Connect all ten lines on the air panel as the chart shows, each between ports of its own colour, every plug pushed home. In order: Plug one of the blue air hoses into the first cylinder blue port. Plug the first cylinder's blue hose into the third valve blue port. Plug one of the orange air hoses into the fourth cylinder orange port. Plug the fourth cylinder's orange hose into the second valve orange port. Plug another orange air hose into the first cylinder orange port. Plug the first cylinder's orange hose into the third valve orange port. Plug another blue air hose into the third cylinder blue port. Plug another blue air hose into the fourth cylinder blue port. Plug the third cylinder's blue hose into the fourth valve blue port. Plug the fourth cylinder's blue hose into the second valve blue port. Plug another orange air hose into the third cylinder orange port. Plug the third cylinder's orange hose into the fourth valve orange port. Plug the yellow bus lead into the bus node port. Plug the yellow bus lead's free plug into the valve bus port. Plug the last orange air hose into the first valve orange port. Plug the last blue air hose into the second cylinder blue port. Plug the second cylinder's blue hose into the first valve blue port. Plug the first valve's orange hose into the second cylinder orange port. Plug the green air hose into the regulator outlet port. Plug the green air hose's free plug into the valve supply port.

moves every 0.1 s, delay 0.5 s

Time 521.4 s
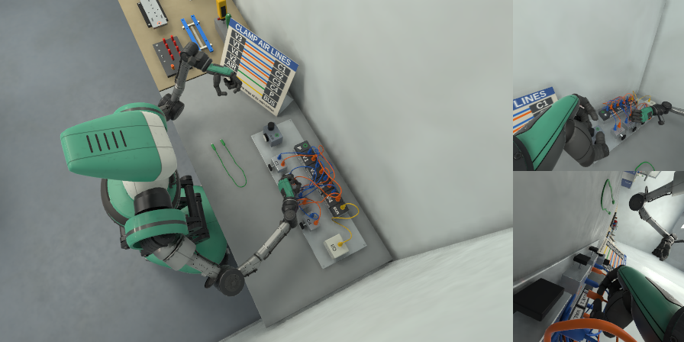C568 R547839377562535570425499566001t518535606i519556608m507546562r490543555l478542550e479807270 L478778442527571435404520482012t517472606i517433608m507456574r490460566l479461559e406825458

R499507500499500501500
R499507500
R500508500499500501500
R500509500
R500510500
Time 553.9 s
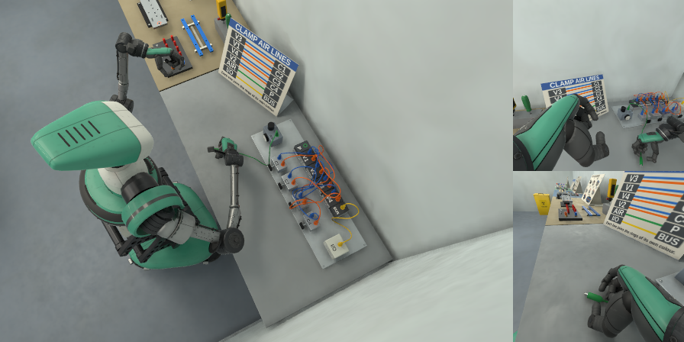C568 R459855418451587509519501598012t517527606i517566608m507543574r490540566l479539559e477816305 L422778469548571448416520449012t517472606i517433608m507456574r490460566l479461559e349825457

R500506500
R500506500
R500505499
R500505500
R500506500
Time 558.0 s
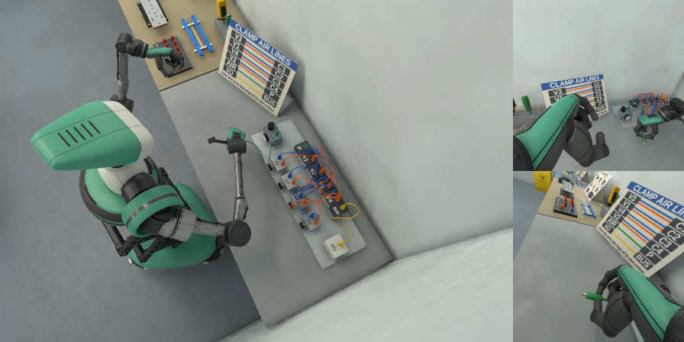C568 R476836419482598503511499599001t517535607i520556609m507545562r490543555l478542550e484807311 L422778469548571448416520449012t517472606i517433608m507456574r490460566l479461559e349825457

R555475498500494471500t502513493i502488493e505484494
R559484498501494471500t502515491i503486491m500500501e503489491
R562494498502493471500t503517490i503484489e500496489
R564501498503493472500t503520488i501482487
R562509498504494472500t504521486i504480485
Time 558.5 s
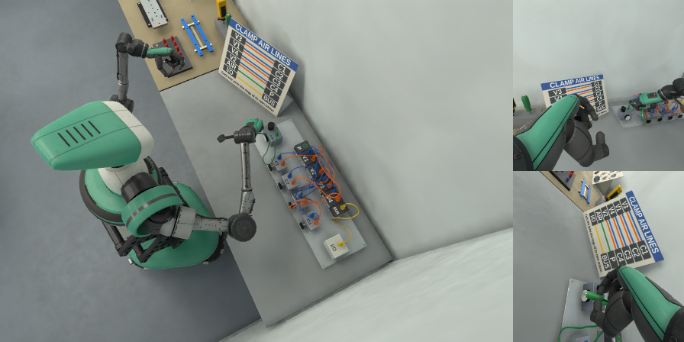C568 R505818419532595500500500600001t517535607i519556608m507545562r490543555l478542550e489795314 L422778469548571448416520449012t517472606i517433608m507456574r490460566l479461559e349825457

R558517498504494473500t504522485
R549525499504494477500i505479485
R539531500503496483500
R527532501502497489500
R518528501502498495500
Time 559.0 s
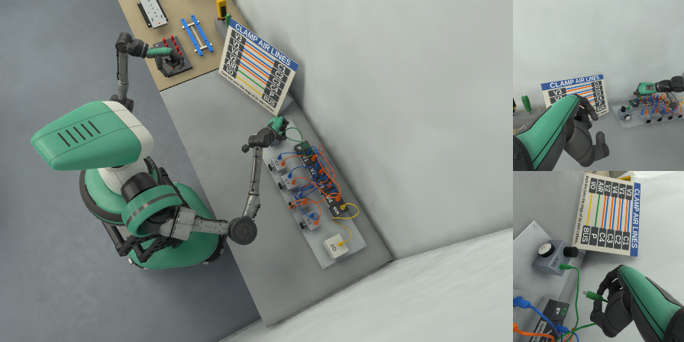C568 R539811418574567509488500599001t517535607i518556608m507545562r490543555l478542550e490791310 L422778469548571448416520449012t517472606i517433608m507456574r490460566l479461559e349825457

R510521502
R505513501t503520488i505481487
R502507501t502515491i503485490m500500499
Rt501511494i502489493r499501499l500501499
R500501500500500499500
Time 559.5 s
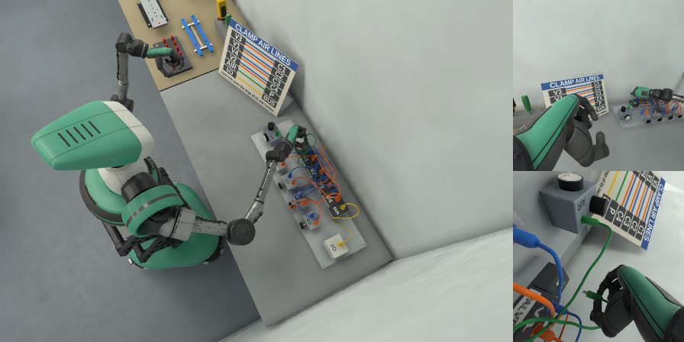C568 R561823418590540517481501598000t518535606i518556609m507545563r490543555l478542550e488798310 L422778469548571448416520449012t517472606i517433608m507456574r490460566l479461559e349825457

Rr500501500l501500500
Rm500500501r500500501l501499501
hold
R499500499500500501500
R499502499
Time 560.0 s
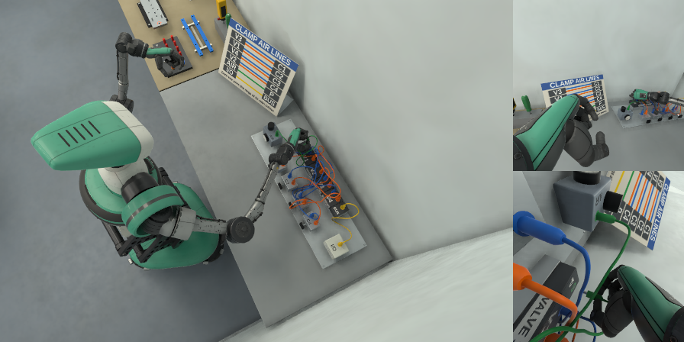C568 R563828419590540518481500598001t518535606i518556609m507545562r490543555l478542550e487800313 L422778469548571448416520449012t517472606i517433608m507456574r490460566l479461559e349825457

R498503499500501501500
R498504499501501502500
R498504499
R498504498500500501500
R498504499
R499504499
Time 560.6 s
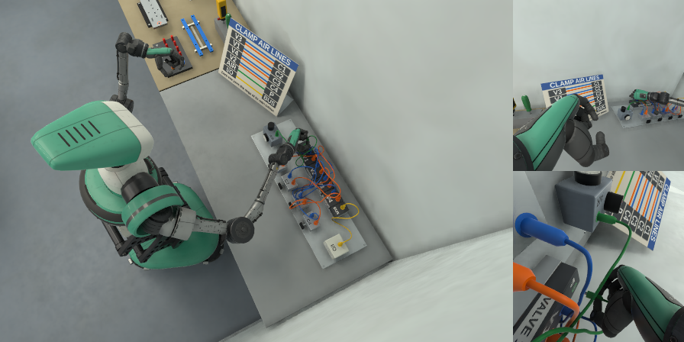C568 R563829419590540518481500598001t518535606i519556608m507545563r490543556l478542551e487801312 L422778469548571448416520449012t517472606i517433608m507456574r490460566l479461559e349825457

R500504500
R500504500
R500504500
R500504500
R500505500
